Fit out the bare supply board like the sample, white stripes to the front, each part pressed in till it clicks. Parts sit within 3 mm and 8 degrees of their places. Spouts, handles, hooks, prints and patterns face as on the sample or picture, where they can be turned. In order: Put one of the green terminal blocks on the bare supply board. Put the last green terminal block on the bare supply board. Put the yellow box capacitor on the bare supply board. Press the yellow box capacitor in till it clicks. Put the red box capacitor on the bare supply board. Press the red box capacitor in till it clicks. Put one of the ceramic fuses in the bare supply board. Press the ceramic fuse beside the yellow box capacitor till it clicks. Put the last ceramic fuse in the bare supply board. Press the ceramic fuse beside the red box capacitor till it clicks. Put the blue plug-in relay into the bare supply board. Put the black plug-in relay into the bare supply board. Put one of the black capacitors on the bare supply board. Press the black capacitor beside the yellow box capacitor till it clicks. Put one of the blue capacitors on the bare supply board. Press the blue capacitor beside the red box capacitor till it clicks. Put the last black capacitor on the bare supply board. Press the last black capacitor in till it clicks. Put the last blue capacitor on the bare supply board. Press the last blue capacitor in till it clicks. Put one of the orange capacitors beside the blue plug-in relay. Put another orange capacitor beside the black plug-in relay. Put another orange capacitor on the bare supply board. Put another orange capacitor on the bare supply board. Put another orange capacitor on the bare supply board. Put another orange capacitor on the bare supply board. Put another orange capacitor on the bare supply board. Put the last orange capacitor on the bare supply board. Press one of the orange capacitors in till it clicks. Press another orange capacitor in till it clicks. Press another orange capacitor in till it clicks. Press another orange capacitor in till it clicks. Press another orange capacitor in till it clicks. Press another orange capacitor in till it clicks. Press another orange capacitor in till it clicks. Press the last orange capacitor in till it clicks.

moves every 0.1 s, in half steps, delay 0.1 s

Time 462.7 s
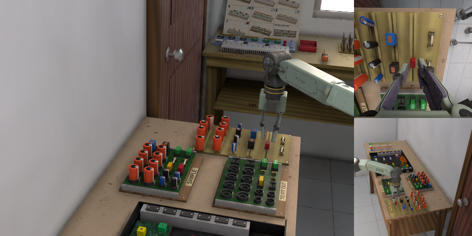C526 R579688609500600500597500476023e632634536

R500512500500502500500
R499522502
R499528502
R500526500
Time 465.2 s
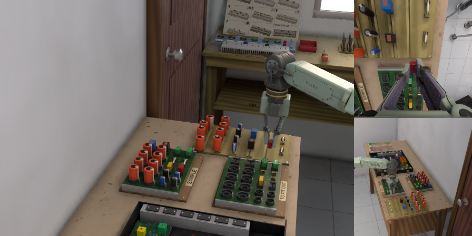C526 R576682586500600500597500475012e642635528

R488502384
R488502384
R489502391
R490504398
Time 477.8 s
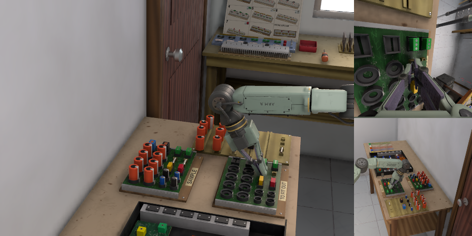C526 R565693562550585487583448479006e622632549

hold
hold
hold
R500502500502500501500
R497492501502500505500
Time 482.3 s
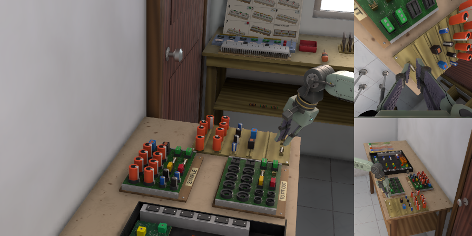C526 R589685596473593524432464563014e671623519

R514528526505438504500e469506505
R508536517503458503500e466516502
R505528509502478501500e476518500
hold
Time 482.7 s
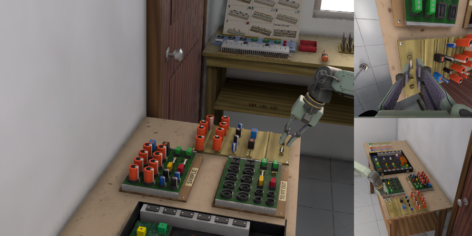C526 R593690602461591511412459525014e666623520

hold
R500500500
R500502500
R496510500e492512498
R492520503e482526496
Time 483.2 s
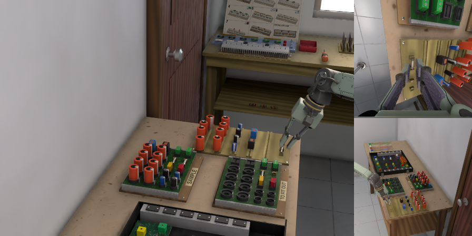C526 R593692602461591510411459522014e665624520

R490524502e478532496
R490522502e480532495
R493514501e487520499
R497506501e496508498
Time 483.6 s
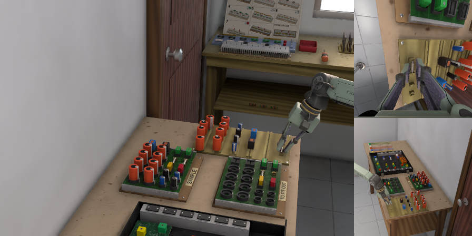C526 R591696603461591510411460522014e661630519

Re499498502
hold
R500500500500500500486
hold
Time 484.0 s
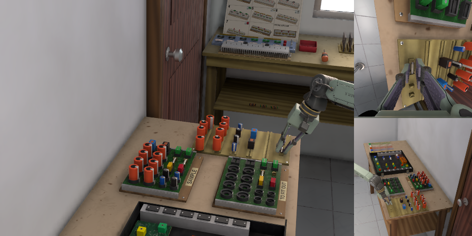C526 R591697603461591510411460522014e660631519

hold
hold
hold
hold
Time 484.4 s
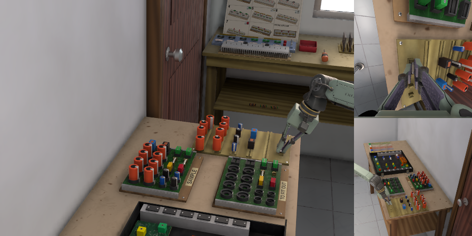C526 R590697603460591510411459522005e660631519

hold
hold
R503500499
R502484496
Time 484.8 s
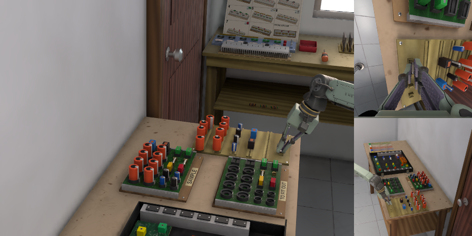C526 R590697603460591510412459522005e660631519

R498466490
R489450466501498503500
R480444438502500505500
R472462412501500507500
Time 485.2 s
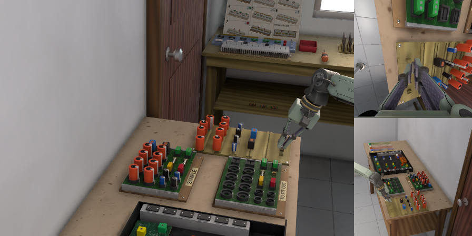C526 R590690600460591510412459522006e664629518

R466484396502500510500
R464498388502500510500
R465500385502500510500
R468504397500500509500
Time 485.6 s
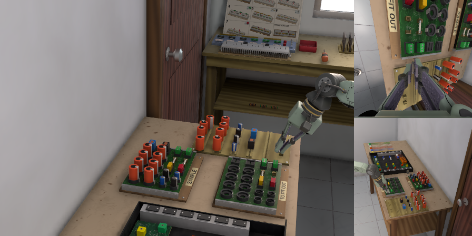C526 R583685579455588512414453521005e679636512

R472508412500498509500
R481518441
R491528472
R497522492499500502500
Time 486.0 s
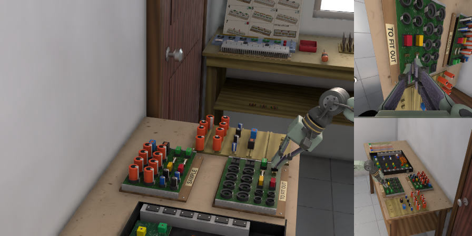C526 R577687560450586513417448520005e687644510

hold
hold
hold
R502510501502500510500
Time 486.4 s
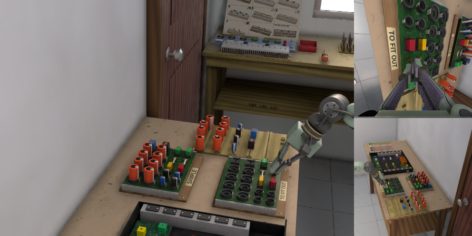C526 R577690559449585512417448521005e688645510

R502516501505500518500
R502518501504500515500
R499516502
R499514502
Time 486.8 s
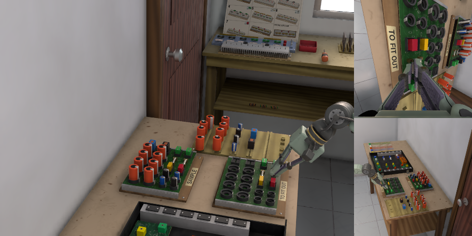C526 R577692559442580514422440519005e693651509

R500510500
hold
hold
R499508502501500498510
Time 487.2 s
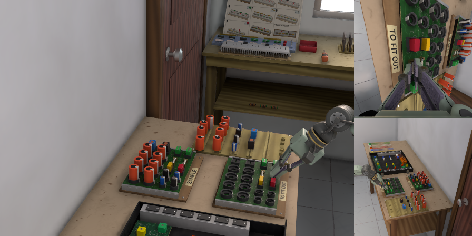C526 R577694559441580514423440519005e693652509

R499508502501500498508
hold
hold
hold
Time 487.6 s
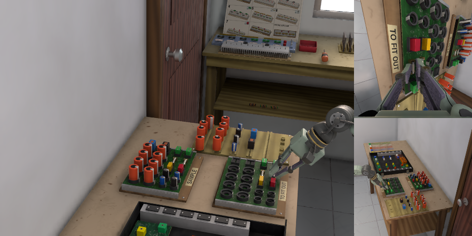C526 R577694559442580515422440519013e693652509

R503496499498500495500
R505486498497500488500
R496478498495500473500
R486478502492500461500
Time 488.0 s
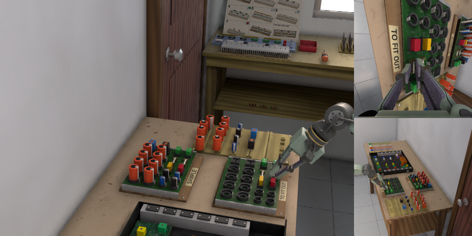C526 R578693559445582513420443520013e692649509

R480488506488502455500
R480498506487502457500
R485504504490500465500
R489510504493498472500
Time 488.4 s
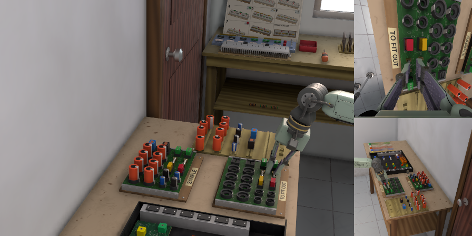C526 R574690559473596507407472524014e671636514

R493516501496498485500
R495520502
R495526502
R493530501
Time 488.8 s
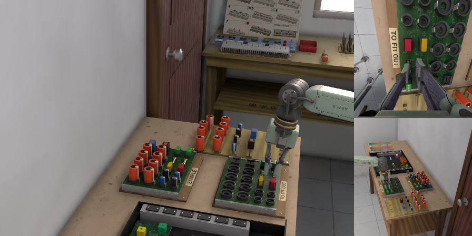C526 R573691560486599503404486524014e662633518

R490536502
R490542502
hold
hold
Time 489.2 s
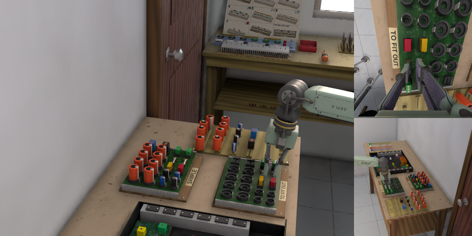C526 R573692560487599503404486524014e661633518

R496524500
R498510499
R500506500
hold
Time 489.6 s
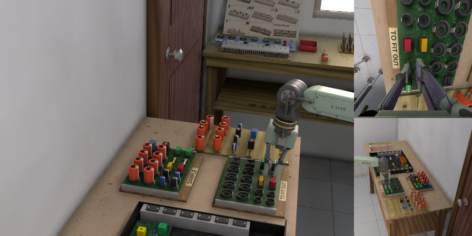C526 R573692560487599503404487524014e662633518

R497508501
hold
R497504501502500501515
R498490504
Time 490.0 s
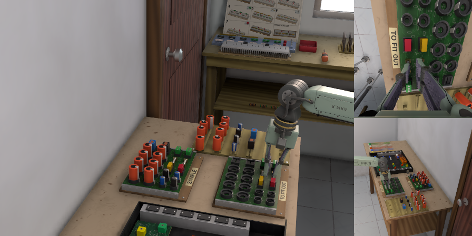C526 R573692560487599503404486524014e662633518

R498472510e499494502
R499468535500500500500e484488510
R498478565499500497500
R496490595498500495500
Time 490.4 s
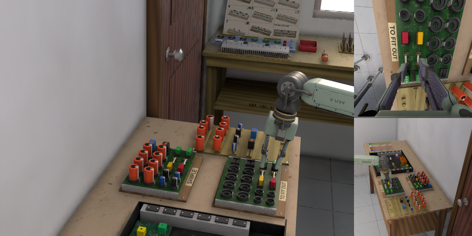C526 R573687565487599504404487524029e661631519

R495498616497500492500
R494500627497502492500e417494550
R494502623499500493500e413520550
R494502627499500493500e413516559
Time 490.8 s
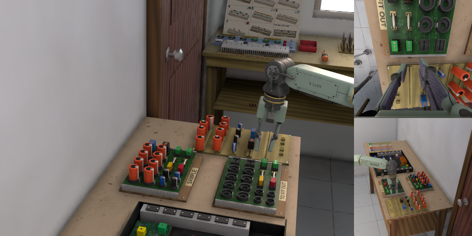C526 R571686590492600501403492524029e646627528

R496504624499500493500
R497504626499500493500
R495504615499500493500
R496504584500500496500
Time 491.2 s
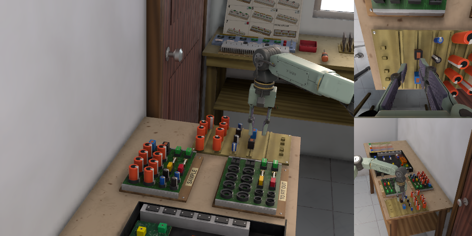C526 R571687618498600500403498524029e628628543

R498502552501500498500
R500502524
hold
R500500500
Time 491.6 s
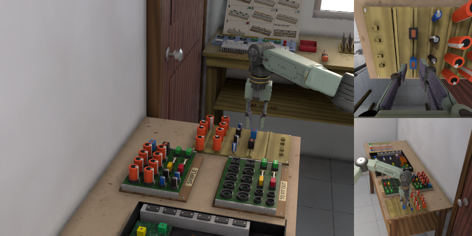C526 R570687628500600500403500524029e621628553

hold
R498502499
R498508499
R499516497
R498526499
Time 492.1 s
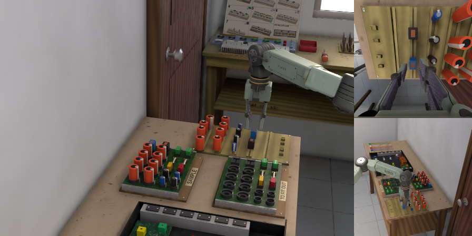C526 R570688628500600500403500524029e621628553

R500532500
R500526500
R500520500
R500510500
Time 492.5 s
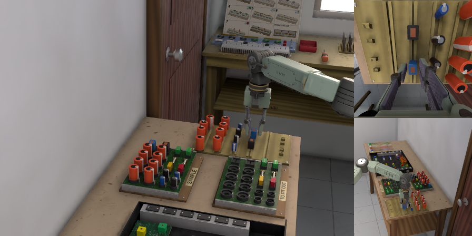C526 R570694627500600500403500524029e620631553

hold
hold
hold
R500500500500502500471
hold
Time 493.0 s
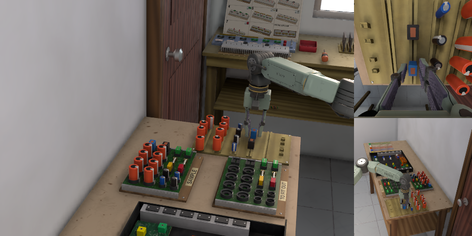C526 R570695627500600500403500524029e620631552

hold
hold
hold
hold
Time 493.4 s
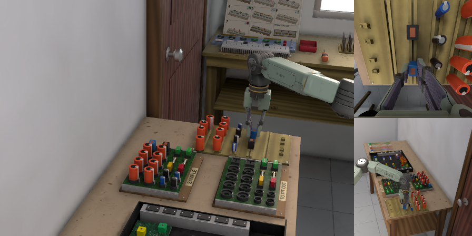C526 R570695627500600500403500525018e620631552

hold
hold
R499490497
R498472495
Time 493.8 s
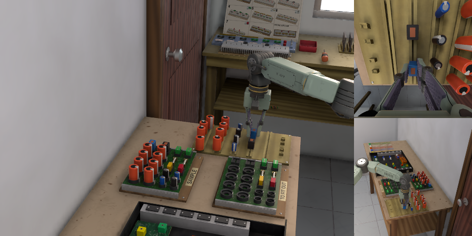C526 R570695627500600500403500525018e620631552

R490458478
R479452451
R467462423e522498471
R459482404
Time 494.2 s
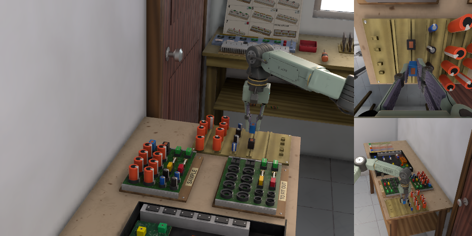C526 R567686620500600500403500525017e623628550

R455498393500498500500
R454500390
R453500392
R454502395
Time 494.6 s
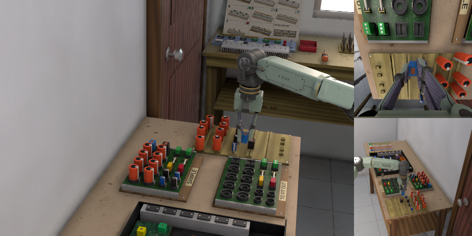C526 R557684597500600501403500524017e628630543

R463508413
R475514440
R486514467
R494508489
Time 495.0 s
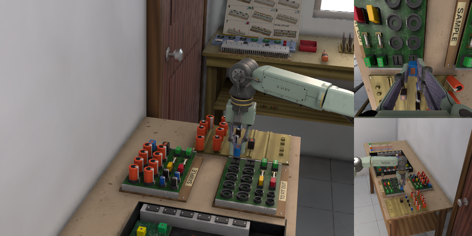C526 R550686580500600501403500524017e630633539

hold
hold
R500500500
hold
R500504500
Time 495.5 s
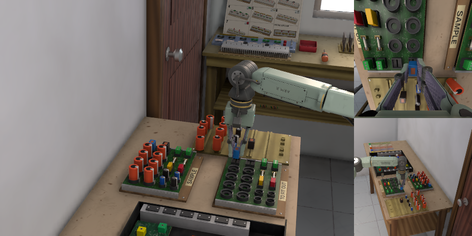C526 R549687580500600500403500524017e630634539

R500508500
R500514500
R500520500
R500524500
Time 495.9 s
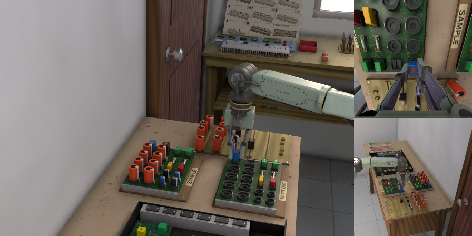C526 R549689580500600500403500524017e630634539

R500530500
R500528500
R500514500
R500508500
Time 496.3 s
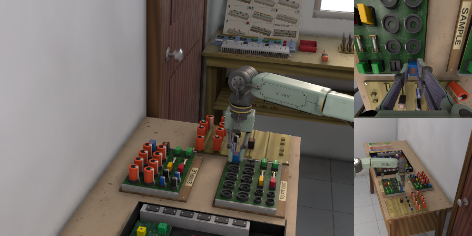C526 R549691580500600500403500524018e630636538

R500506500
hold
hold
R500506500501500498513
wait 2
